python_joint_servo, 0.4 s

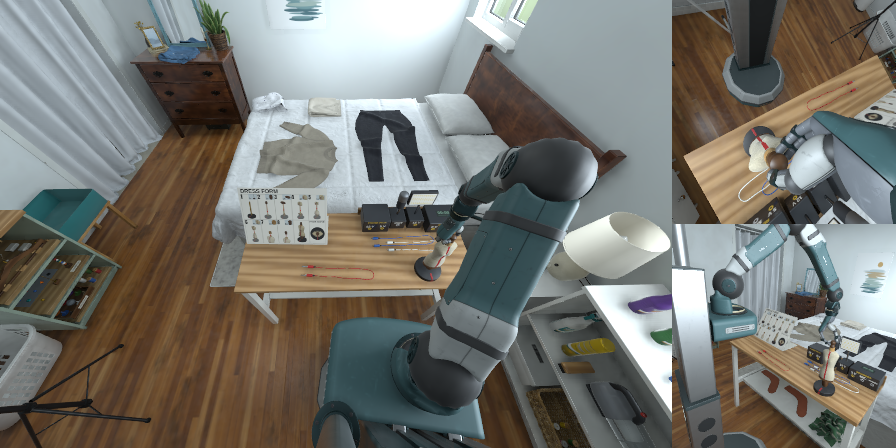R joints 20 39 105 36 -137, 513 -200 302, 27 -54 -80, -36 71 -60, 24, tips 15 28 124, 21 66 124, 4 68 125. Torso joints 817. Base. Head 7 55. Camera 12 182 1019, 58 7 -81, 12 -99 0
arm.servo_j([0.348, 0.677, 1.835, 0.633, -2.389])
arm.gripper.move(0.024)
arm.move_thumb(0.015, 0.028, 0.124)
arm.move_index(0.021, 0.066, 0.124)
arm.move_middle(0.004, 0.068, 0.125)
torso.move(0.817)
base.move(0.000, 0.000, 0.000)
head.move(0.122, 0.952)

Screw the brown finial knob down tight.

arm.servo_j([0.350, 0.749, 1.693, 0.699, -1.448])
arm.gripper.move(0.008)
arm.move_thumb(0.016, 0.035, 0.122)
arm.move_index(0.021, 0.063, 0.124)
arm.move_middle(0.004, 0.065, 0.124)
